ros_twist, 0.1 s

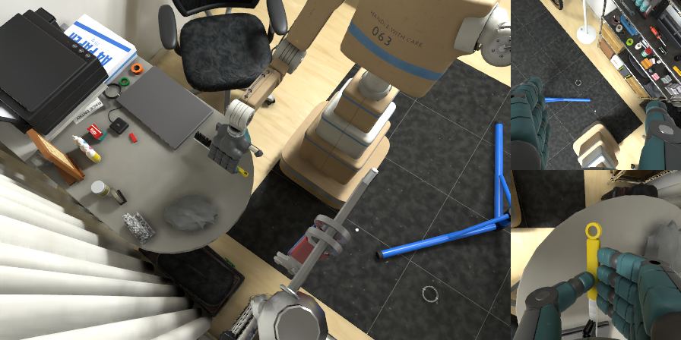R 605 -268 103, 27 -1 -96, 96 0 27, 2, tips 0 -15 178, 43 12 181, 14 12 181, -14 12 181, -43 12 181. L 367 602 732, 29 29 -91, 80 -60 6, 156, tips 0 97 180, 43 -93 183, 14 -93 183, -14 -93 183, -43 -93 183. Camera 948 82 1350, -28 -19 -94, -60 80 2

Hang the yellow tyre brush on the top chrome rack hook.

right_twist: {linear: {x: -0.018, y: -0.002, z: 0.077}, angular: {x: -0.02, y: -0.47, z: 0.00}}
right_gripper: {position: 0.000}
right_thumb: {thumb_x: 0.000, thumb_y: 0.000, thumb_z: 0.000}
right_index: {index_x: 0.000, index_y: 0.000, index_z: 0.000}
right_middle: {middle_x: 0.000, middle_y: 0.000, middle_z: 0.000}
right_ring: {ring_x: 0.000, ring_y: 0.000, ring_z: 0.000}
right_little: {little_x: 0.000, little_y: 0.000, little_z: 0.000}
left_twist: {linear: {x: 0.000, y: 0.000, z: 0.000}, angular: {x: 0.00, y: 0.00, z: 0.00}}
left_gripper: {position: 0.156}
left_thumb: {thumb_x: 0.000, thumb_y: 0.000, thumb_z: 0.000}
left_index: {index_x: 0.000, index_y: 0.000, index_z: 0.000}
left_middle: {middle_x: 0.000, middle_y: 0.000, middle_z: 0.000}
left_ring: {ring_x: 0.000, ring_y: 0.000, ring_z: 0.000}
left_little: {little_x: 0.000, little_y: 0.000, little_z: 0.000}
